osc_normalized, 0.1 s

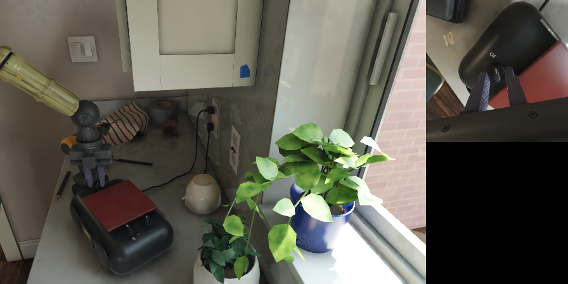R 428 -213 132, -1 0 -100, 80 -60 0, 25. Camera 137 -999 694, 62 62 -47, 72 -69 4

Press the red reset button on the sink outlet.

[0.043, -0.030, 0.053, -0.016, -0.039, 0.000, 0.55]
